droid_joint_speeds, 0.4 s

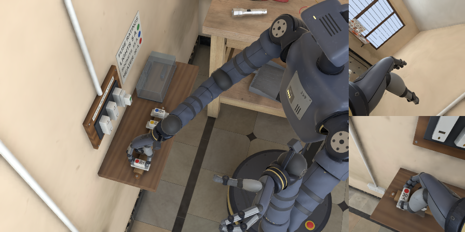R joints 37 10 -41 80 3 -68 80, 668 -54 45, 23 37 -90, 86 -51 0, 38, tips 15 19 124, 23 72 125, 6 72 125, -10 41 64, -21 40 58. L joints 50 24 5 139 -7 -90 95, 496 352 594, 98 -18 13, -15 -97 -21, 96, tips 15 12 123, 21 -106 124, 4 -106 125, -13 -107 122, -28 -104 102. Torso joints 770. Base. Camera 636 643 1480, -9 -51 -85, -97 23 -4

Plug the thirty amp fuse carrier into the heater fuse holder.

[0.05, 0.04, -0.04, 0.24, -0.10, -0.21, 0.03, 0.77, 0.003, 0.012, -0.009, 0.000, -0.014, -0.004, -0.001, -0.013, -0.006, 0.000, 0.001, -0.004, -0.001, 0.000, -0.007, 0.00, 0.00, 0.00, 0.00, 0.00, 0.00, 0.00, 0.00, 0.000, 0.000, 0.000, 0.000, 0.000, 0.000, 0.000, 0.000, 0.000, 0.000, 0.000, 0.000, 0.000, 0.000, 0.000, 0.001, 0.000, 0.000, 0.000]
